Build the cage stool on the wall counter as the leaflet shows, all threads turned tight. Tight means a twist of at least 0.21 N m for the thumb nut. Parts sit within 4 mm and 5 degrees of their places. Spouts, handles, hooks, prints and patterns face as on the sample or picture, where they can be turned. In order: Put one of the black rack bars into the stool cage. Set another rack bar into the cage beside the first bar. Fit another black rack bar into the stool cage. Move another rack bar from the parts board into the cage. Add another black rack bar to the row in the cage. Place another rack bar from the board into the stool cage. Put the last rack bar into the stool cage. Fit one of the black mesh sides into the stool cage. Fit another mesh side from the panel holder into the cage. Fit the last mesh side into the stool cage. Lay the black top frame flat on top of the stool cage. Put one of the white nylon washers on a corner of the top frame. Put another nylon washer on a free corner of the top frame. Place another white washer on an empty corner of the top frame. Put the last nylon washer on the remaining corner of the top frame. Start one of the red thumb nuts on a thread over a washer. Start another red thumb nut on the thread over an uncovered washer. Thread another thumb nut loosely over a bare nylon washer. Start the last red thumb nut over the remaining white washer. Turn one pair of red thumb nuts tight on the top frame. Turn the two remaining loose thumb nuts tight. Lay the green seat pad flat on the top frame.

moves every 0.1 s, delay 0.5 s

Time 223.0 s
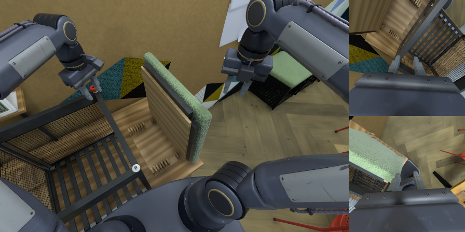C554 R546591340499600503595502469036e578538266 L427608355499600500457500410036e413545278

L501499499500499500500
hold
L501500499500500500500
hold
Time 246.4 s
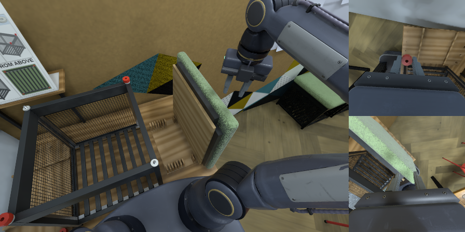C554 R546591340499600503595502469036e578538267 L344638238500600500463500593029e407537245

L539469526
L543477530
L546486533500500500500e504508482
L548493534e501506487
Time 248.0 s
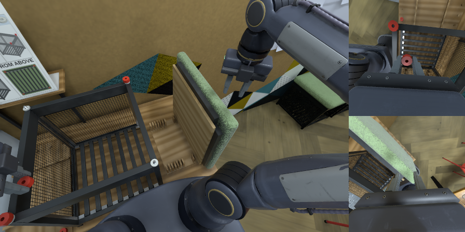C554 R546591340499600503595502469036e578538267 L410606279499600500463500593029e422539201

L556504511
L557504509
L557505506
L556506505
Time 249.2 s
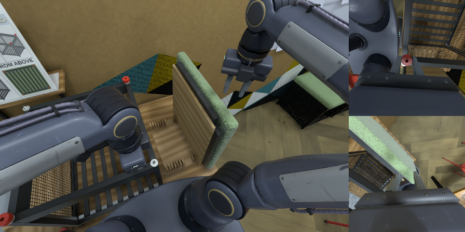C554 R546591340499600503595502469036e578538267 L476612293499600500463499593029e421531240

hold
hold
hold
hold
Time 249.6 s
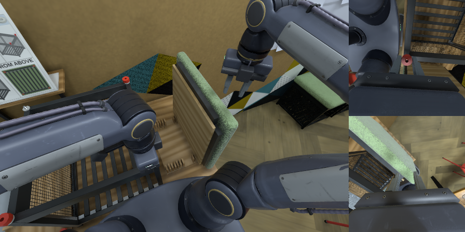C554 R546591340499600503595502469036e578538267 L481614294500600500463500593029e424531247

hold
L499500499
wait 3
L501500499
L503501500
L504501501
L505501501
L504502501
L504503500
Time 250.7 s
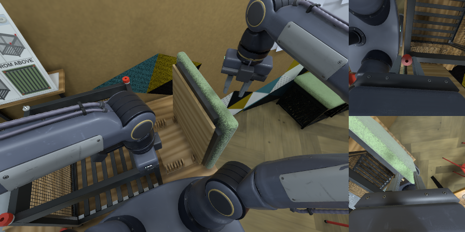C554 R546591340499600503595502469036e578538267 L481615294500600500463500593029e424531247

L503504500
L501505500
L500505499
L500505499
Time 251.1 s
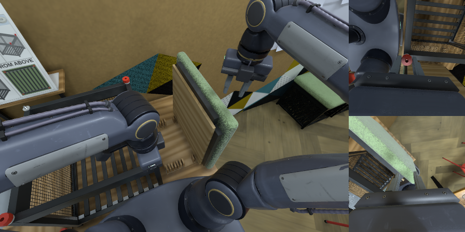C554 R546591340499600503595502469036e578538267 L483616295500600500463500593029e425531249

L499505499
L499505499
L499504499
hold
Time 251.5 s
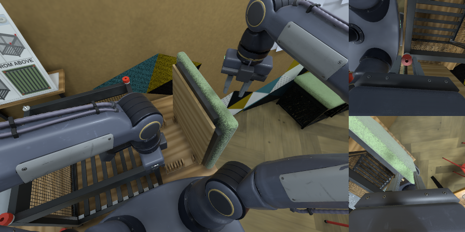C554 R546591340499600503595502469036e578538267 L484618295500600500463500593029e426531251

hold
L499500499500523500500
L499500499500546500500
L499500499500555500500
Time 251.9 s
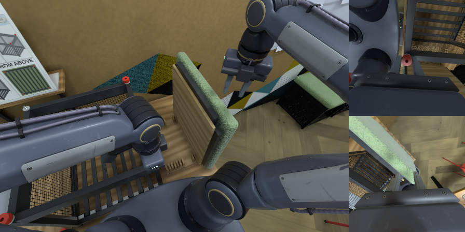C554 R546591340499600503595502469036e578538267 L484620296500600500463500593029e426531251

L499500499500557500500
L499500499500557500500
L499500499500557500500
L499500498500557500500
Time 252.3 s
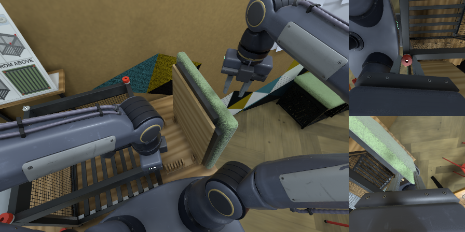C554 R546591340499600503595502469036e578538267 L484620296500600500484500599029e426531252

L499500498500556500500
L499500498500556501500
L499500498500556501500
L499500498500556500500
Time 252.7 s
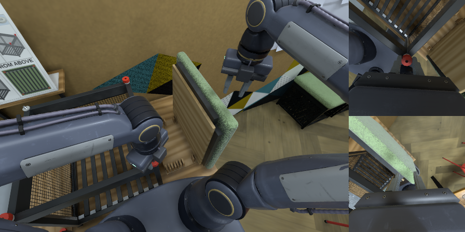C554 R546591340499600503595502469036e578538266 L484620296500600500563500578029e424532254

L499500498500556500500e490508514
L498500498500558501500
L498500498500558501500
L498500498500556501500
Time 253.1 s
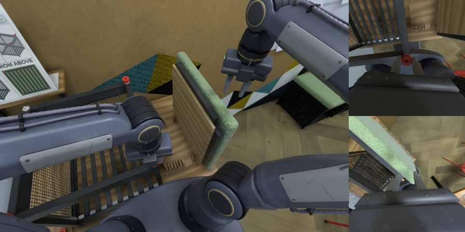C554 R546591340499600503595502469036e578538266 L484620296500600500600500506029e422533258

L498500498500556501500e489512518
L498500498500557501500
L498500498500556500500
L498500498500555500500e488516522
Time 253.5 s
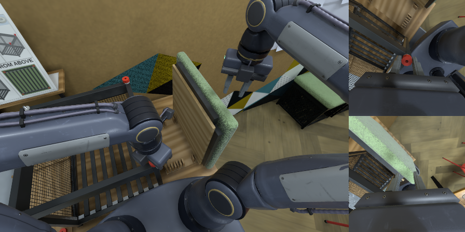C554 R546591340499600503595502469036e578538266 L485620296500600500571500429029e418536263

L497500498500552501500
L498499499500534500500
L498499499500512500500
hold
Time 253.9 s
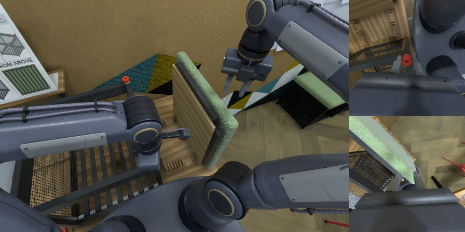C554 R546591340499600503595502469036e578538266 L485620296500600500495500400029e413541270

hold
L498499499501500501510
L498498499501500501507
hold
